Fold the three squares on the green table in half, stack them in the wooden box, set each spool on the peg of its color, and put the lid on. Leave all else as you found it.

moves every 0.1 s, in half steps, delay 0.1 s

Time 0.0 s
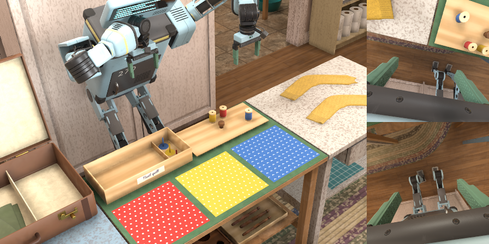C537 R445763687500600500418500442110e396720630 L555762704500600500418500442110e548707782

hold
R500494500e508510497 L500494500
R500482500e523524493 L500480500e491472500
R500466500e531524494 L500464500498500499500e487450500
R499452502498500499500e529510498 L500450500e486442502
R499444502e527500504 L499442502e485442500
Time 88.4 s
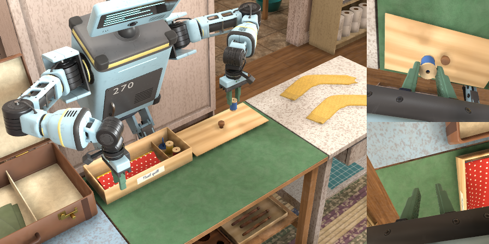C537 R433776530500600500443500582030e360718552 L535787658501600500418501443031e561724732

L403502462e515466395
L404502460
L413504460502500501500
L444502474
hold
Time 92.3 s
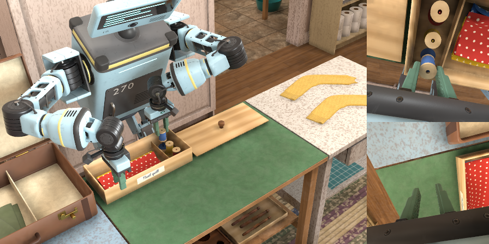C537 R433775530500600500443500582030e360719552 L463799627499600501418500443031e535719641

L501540498e496522494
L501524498
L500508500
hold
hold
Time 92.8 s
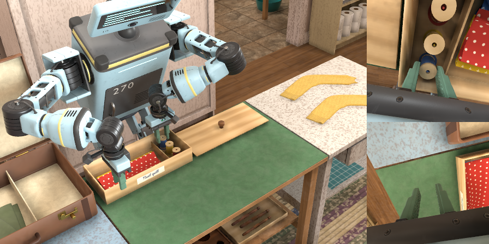C537 R433775530500600500443500582030e360719552 L463807627500600501418500443031e533723639

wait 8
L500502500500500500510
L500500500500500500508
hold
hold
L500498500
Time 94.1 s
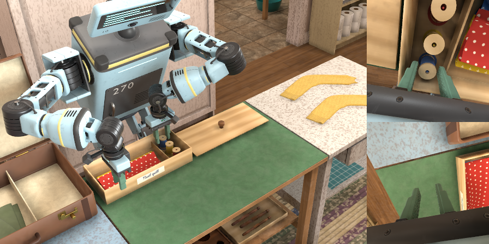C537 R433775530500600500443500582030e360719552 L463807627500600500418500443039e533724639

L500486500
L500468500
L509444504
L520424509502500501503
L548440520
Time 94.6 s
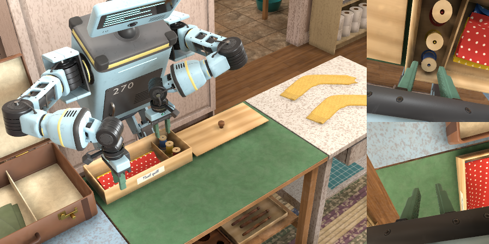C537 R433775530500600500443500582030e360719552 L464798627500600500418500443039e535719641

L577474533504500502500e569478576
L594496541e578490593
L595502542503500503503
L595506542
L595508542504502502500
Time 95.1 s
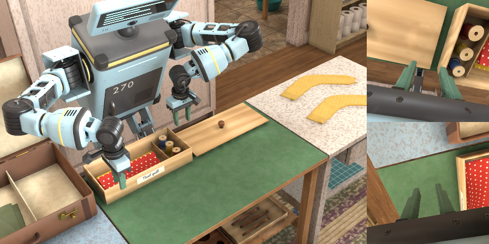C537 R433775530500600500443500582030e360718553 L486792637498600502418499443045e553714663

L596504540
L595504542504500502504
L595504542e522510620
L594504539502500501500e511512615
L579504534502502501500e505514599
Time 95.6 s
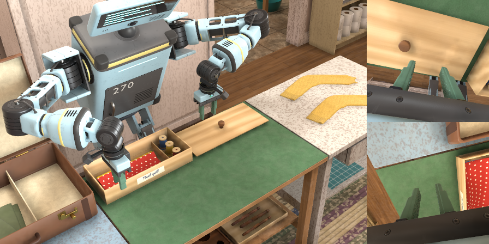C537 R433776530500600500443500582030e360718553 L513794648496600504417499444049e565718697

L563502527
L537502515503500499500
hold
hold
L500500500
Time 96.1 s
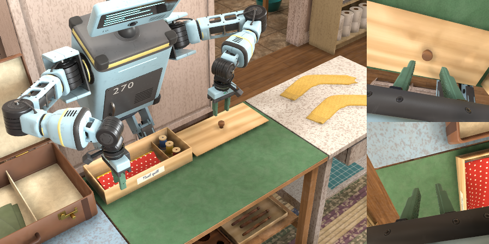C537 R433775530500600500443500582030e360718552 L524794653496600506417500444049e565720714

hold
hold
L500516500
L500538500500498500500
L502554501
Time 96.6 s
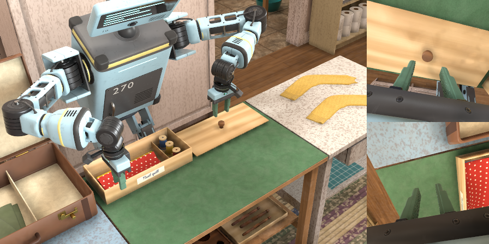C537 R433775530500600500443500582030e360718553 L524797653496600506417500444049e565721714

L502562501500498500495
L502560501
L500548500e502514486
L500530500
hold
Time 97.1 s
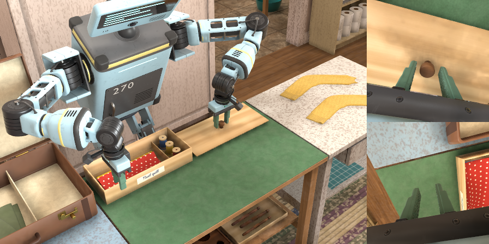C537 R433776530500600500443500582030e360718552 L524811653496600506418500443044e566727710

L500502500
L499500502498500499460
L499500502500500500460
L500500500500500500460
L499500497500500500490
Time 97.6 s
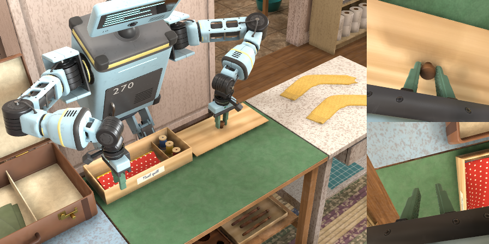C537 R433775530500600500443500582030e360718552 L524812653496600506418500443028e566727709

L501500498500500500490
L500500500500500500490
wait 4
L497474497
L492446494
L487418490
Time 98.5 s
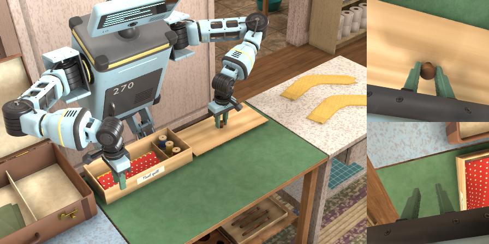C537 R433776530500600500443500582030e360719552 L524810653496600506418500443027e566727710

L480402486e497454497
L461412471e497452463
L440432457e492452426
L424462445502500501500e487462393
L414486438501500503500e477472377
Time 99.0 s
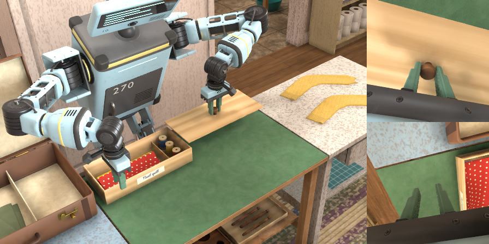C537 R433775530500600500443500582030e360718552 L515789647496600505418500443027e565716702

L410498437501500503500
L411502439
L409500439499500502500
L408500438e444496393
L410500437501500503500e438496401
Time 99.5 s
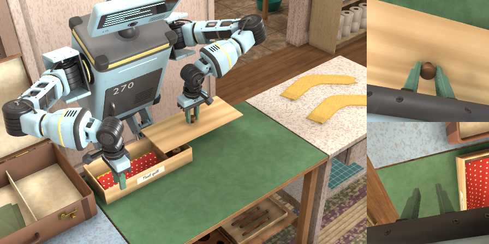C537 R433775530500600500443500582030e360718552 L491787630495600507418500442027e555712669

L412500438e435500411
L410500437498500504500e428506416
L410500437e425508424
L412502438499500502500e421514428
Re500496500 L410500437501500503500e421514437
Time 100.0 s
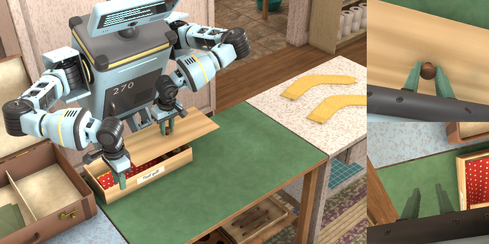C537 R433776530500600500443500582030e360718552 L467788614492599508419498442027e536712644

L412500438e419512445
L416498439e418508454
L430502450499500502500e431514464
L448500461e447510476
L474500479
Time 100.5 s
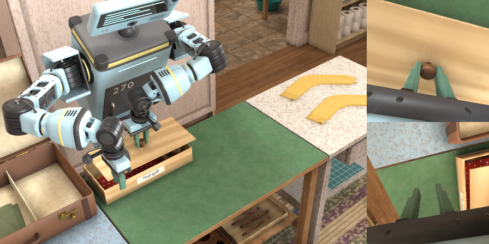C537 R433776530500600500443500582030e360718553 L443788598491599509419498442027e514716629

L493496492
hold
hold
hold
hold
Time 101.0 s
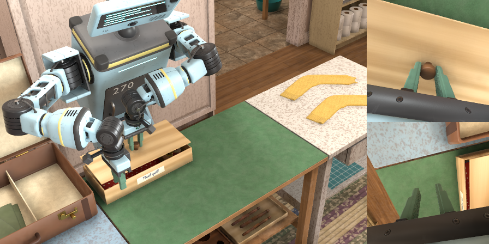C537 R433775530500600500443500582030e360718553 L440788595490599509419497442027e510717628

hold
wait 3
L500510500
L500522500
L500524500
L502520501
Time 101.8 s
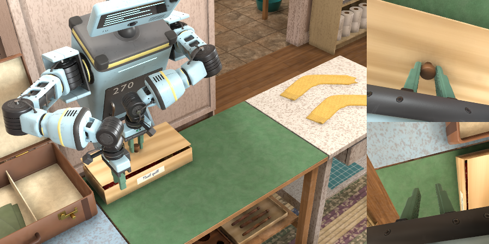C537 R433775530500600500443500582030e360718553 L440791595490599509419497442027e510718627

L500512500
L500504500
L504500500
L509498500
L512498497
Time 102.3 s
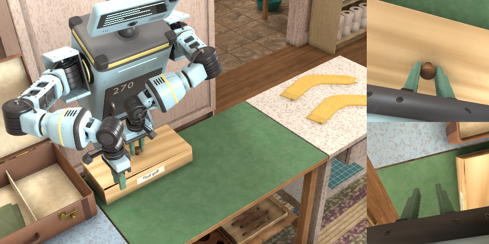C537 R433775530500600500443500582030e360718553 L441794595490599509419497442027e510720627

L512498497
L509500495499500497500
L503502497497500497500
L503504499496500494500
L502504501496500494500
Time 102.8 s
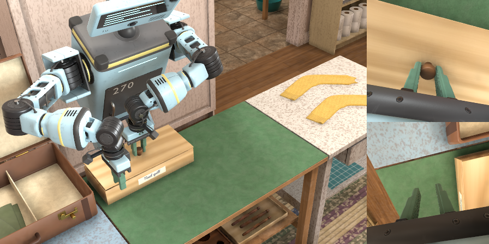C537 R433775530500600500443500582030e360718553 L442795595492599508419498441027e511720627

L500502500496500494500
L500502500
L498504499499500497500
L497506501
L497504501
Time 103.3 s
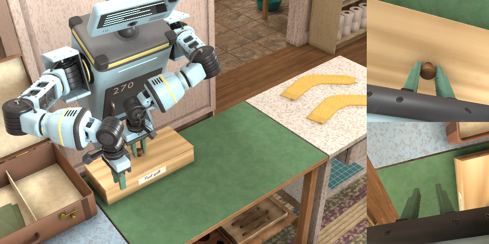C537 R433775530500600500443500582030e360718553 L442796595496600506419500442027e509719627

hold
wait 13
L500498500501500498504
L500500500500500500517
L500498500
L502496501501500498505
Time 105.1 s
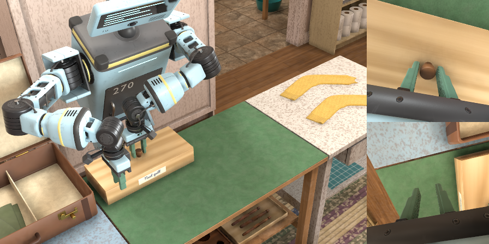C537 R433775530500600500443500582030e360718553 L442796595495600505419499441041e509719627

L500480500
L500462500500500500504
L510438502e514458513
L524422505
L551426508
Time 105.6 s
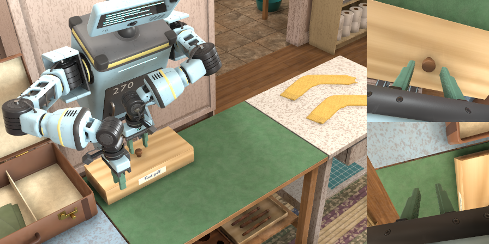C537 R433775530500600500443500582030e360717553 L443788595496600505419500442050e510714628

L576444513
L589452512
L588458514
L574468512
L551478508
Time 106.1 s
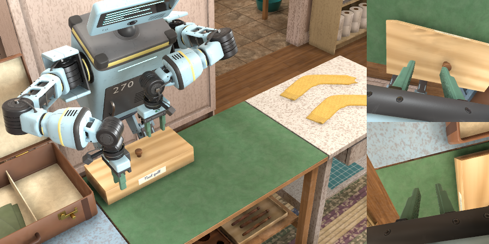C537 R433776530500600500443500582030e360717553 L463772598496600505419499442050e527706639

L527488504
hold
hold
hold
L500500500
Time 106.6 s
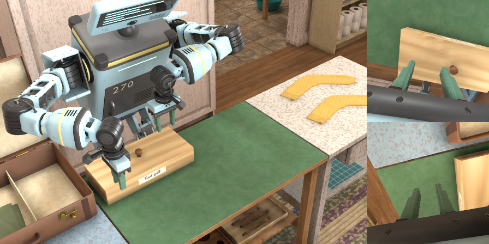C537 R433775530500600500443500582030e360717553 L470769599496600505419500442050e532705643

hold
hold
hold
hold
hold
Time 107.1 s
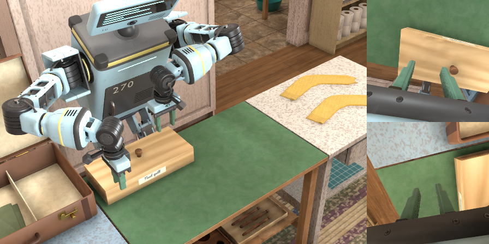C537 R433775530500600500443500582030e360717553 L470769599496600505419500442050e532705643

hold
hold
hold
hold
hold
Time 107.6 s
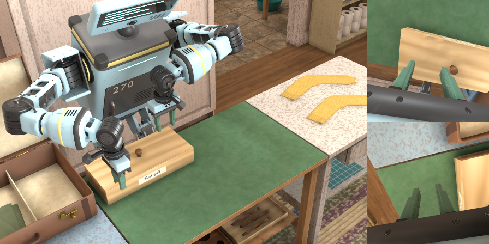C537 R433775530500600500443500582030e360717553 L470769599496600505419500442050e532705643

done
